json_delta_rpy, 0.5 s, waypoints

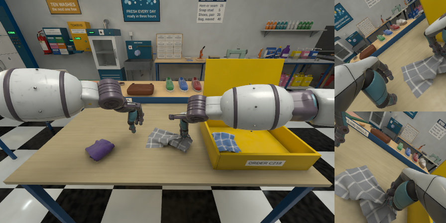R 771 -93 60, 1 0 -100, 100 1 1, 0, tips 21 47 154, 34 61 155, 7 61 155. L 764 159 117, 0 1 -100, -98 17 0, 45, tips 21 -25 153, 34 -90 155, 9 -90 154. Base. Head 0 32. Camera 246 0 519, 85 0 -52, 0 -100 0

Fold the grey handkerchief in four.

{"right": {"position": {"x": 0.0, "y": 0.1, "z": -0.2}, "thumb": {"thumb_x": 3.2, "thumb_y": 27.1, "thumb_z": -10.4}, "index": {"index_x": -3.6, "index_y": -11.8, "index_z": -5.3}, "middle": {"middle_x": 0.0, "middle_y": -11.8, "middle_z": -6.6}}, "left": {"position": {"x": -8.4, "y": -74.5, "z": -50.3}, "rotation": {"roll": -0.1, "pitch": 0.0, "yaw": 0.0}, "thumb": {"thumb_x": -0.1, "thumb_y": -0.2, "thumb_z": 0.0}, "index": {"index_x": 0.0, "index_y": 0.1, "index_z": 0.0}, "middle": {"middle_x": 0.1, "middle_y": -0.3, "middle_z": -0.2}}, "head": {"pan": -0.1, "tilt": 0.0}}
